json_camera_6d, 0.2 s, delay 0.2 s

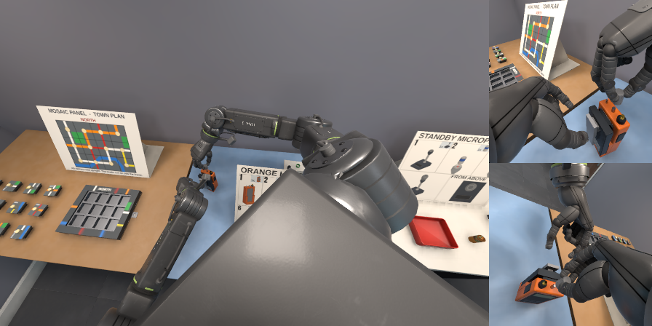R -150 7 674, 0 54 84, -75 56 -36, 6, tips 13 30 104, 20 48 106, 5 49 105, -9 36 47, -18 35 42. L -182 75 661, 25 4 97, 91 35 -24, 26, tips 13 -13 104, 13 -66 105, 5 -36 62, -8 -34 55, -18 -33 50. Base. Head -45 57. Camera 738, 0 -54 -84
{"right": {"position": [-0.150, 0.007, 0.674], "rotation": [0.665, 0.627, -0.406, -0.747, 0.557, -0.363], "gripper": 0.006, "thumb": [0.013, 0.030, 0.104], "index": [0.020, 0.048, 0.106], "middle": [0.005, 0.049, 0.105], "ring": [-0.009, 0.036, 0.047], "little": [-0.018, 0.035, 0.042]}, "left": {"position": [-0.182, 0.075, 0.661], "rotation": [0.346, -0.937, -0.047, 0.906, 0.346, -0.245], "gripper": 0.026, "thumb": [0.013, -0.013, 0.104], "index": [0.013, -0.066, 0.105], "middle": [0.005, -0.036, 0.062], "ring": [-0.008, -0.034, 0.055], "little": [-0.018, -0.033, 0.050]}, "base": [0.000, 0.000, 0.000], "head": [-0.791, 0.995]}

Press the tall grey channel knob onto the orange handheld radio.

{"right": {"position": [-0.151, 0.011, 0.679], "rotation": [0.669, 0.620, -0.409, -0.743, 0.563, -0.362], "gripper": 0.000, "thumb": [0.015, 0.044, 0.099], "index": [0.019, 0.041, 0.102], "middle": [0.005, 0.042, 0.102], "ring": [-0.009, 0.036, 0.047], "little": [-0.018, 0.034, 0.043]}, "left": {"position": [-0.181, 0.075, 0.661], "rotation": [0.347, -0.937, -0.048, 0.905, 0.347, -0.244], "gripper": 0.026, "thumb": [0.013, -0.013, 0.104], "index": [0.013, -0.067, 0.105], "middle": [0.005, -0.036, 0.061], "ring": [-0.008, -0.034, 0.055], "little": [-0.017, -0.033, 0.049]}, "base": [0.000, 0.000, 0.000], "head": [-0.788, 0.994]}
